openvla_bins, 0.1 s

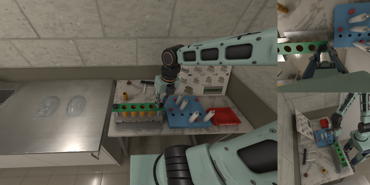R 124 62 564, -1 68 73, 97 -17 16, 27. Base. Camera 647, 0 -68 -74

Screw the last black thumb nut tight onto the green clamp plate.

129 128 128 128 137 137 39 128 128 128
